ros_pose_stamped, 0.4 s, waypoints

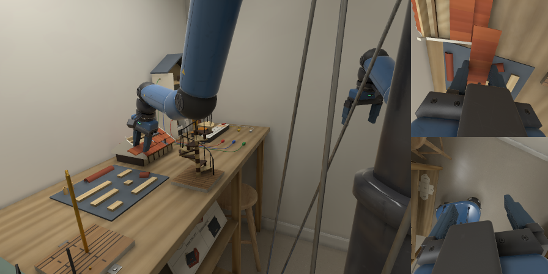R 462 -332 1003, 16 -5 -99, -1 -100 5, 94. L 517 509 936, 18 27 -95, -49 -81 -33, 41. Base. Camera -343 295 1235, 95 -5 -31, -6 -100 -4
right_pose: {position: {x: 0.4618, y: -0.3324, z: 1.0025}, orientation: {x: 0.996, y: -0.004, z: 0.082, w: 0.024}}
right_gripper: {position: 0.0940}
left_pose: {position: {x: 0.5170, y: 0.5094, z: 0.9358}, orientation: {x: -0.950, y: 0.265, z: -0.052, w: 0.157}}
left_gripper: {position: 0.0410}
base: {forward: 0.0000, left: 0.0000, turn_left: 0.000}

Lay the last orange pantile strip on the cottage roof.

right_pose: {position: {x: 0.4619, y: -0.3324, z: 1.0025}, orientation: {x: 0.996, y: -0.004, z: 0.081, w: 0.024}}
left_pose: {position: {x: 0.6022, y: 0.5223, z: 0.9557}, orientation: {x: -0.927, y: 0.258, z: -0.088, w: 0.258}}
left_gripper: {position: 0.0311}
